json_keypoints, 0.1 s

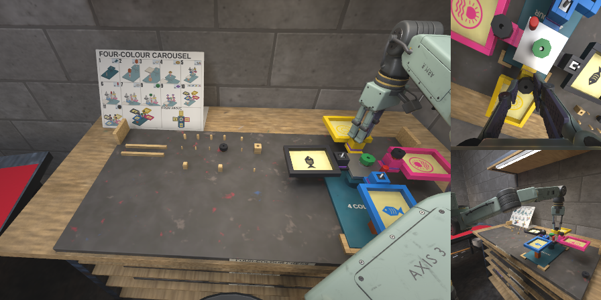R 753 -350 167, 0 0 -100, -44 90 0, 27. Base. Camera 239 5 554, 73 5 -68, 7 -100 0
{"arm": {"points": [752.4, -350.5, 287.4, 763.0, -371.3, 167.3, 742.2, -329.1, 167.4]}, "base": [0.0, 0.0, 0.000]}

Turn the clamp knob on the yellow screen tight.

{"arm": {"points": [752.5, -350.2, 288.3, 755.1, -359.8, 168.3, 750.3, -340.3, 168.3]}, "base": [0.1, 0.1, 0.000]}
